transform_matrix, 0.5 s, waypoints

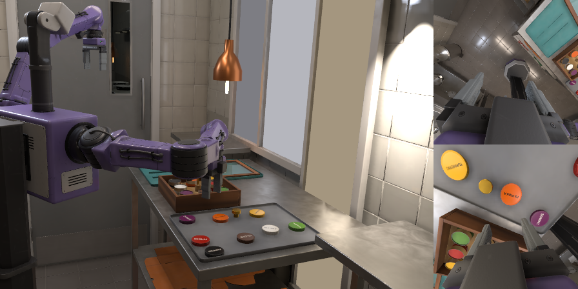R 422 -393 86, 1 1 -100, -100 -8 -1, 66. L 499 309 472, 0 0 -100, 0 -100 0, 94. Base. Camera -670 -1158 561, 80 55 -22, 57 -82 4
right matrix: 0.081 -0.997 0.007 0.422 -0.997 -0.081 0.011 -0.393 -0.010 -0.008 -1.000 0.086; gripper: 0.066
left matrix: 1.000 0.000 0.000 0.499 0.000 -1.000 0.000 0.309 0.000 0.000 -1.000 0.472; gripper: 0.094
base: 0.000 0.000 0.000

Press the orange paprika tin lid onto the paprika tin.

right matrix: 0.114 -0.993 -0.004 0.402 -0.993 -0.114 0.003 -0.447 -0.004 0.003 -1.000 0.061
